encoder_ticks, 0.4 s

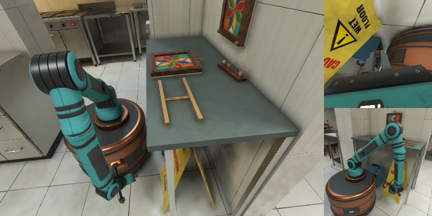R joints 83 44 129 40 50 141, 224 -426 334, 43 57 -70, -87 4 -50, 16. Camera 396 -921 1232, 4 78 -63, 99 -10 -6
2993,2551,3520,2508,2616,3657,16

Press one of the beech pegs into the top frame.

3005,2395,3559,2464,2691,3505,0
